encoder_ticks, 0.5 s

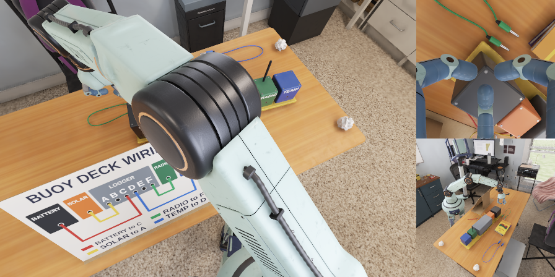R joints -64 47 56 -16 60 112, 313 622 185, 16 17 -97, 73 -69 0, 21, tips 0 -18 133, 16 9 132, -16 9 133. Torso joints 174. Base. Head 17 66. Camera 36 228 680, 38 12 -92, 30 -96 0
1318,2581,2690,1870,2729,3328,21,0,-18,133,16,9,132,-16,9,133,174,0,0,2048,2244,2802

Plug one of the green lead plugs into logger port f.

1316,2617,2621,1858,2755,3389,21,0,-18,133,16,9,133,-16,10,133,174,0,0,2048,2244,2802
